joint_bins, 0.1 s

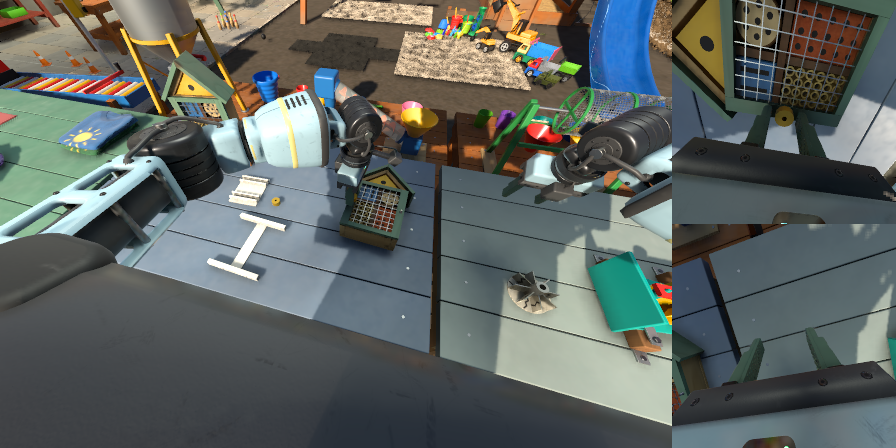R joints 103 47 -75 88 -114 79 43, 635 -312 138, 35 -3 -94, -6 -100 1, 59. L joints 104 17 -84 73 -102 89 -40, 580 80 79, 0 0 -100, -99 11 0, 34. Torso joints 400. Base. Head 15 56. Camera 185 19 532, 54 15 -83, 26 -97 0

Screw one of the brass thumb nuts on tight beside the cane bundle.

128 128 128 128 128 128 128 137 127 128 130 128 126 130 169 80 128 128 128 128 128 128
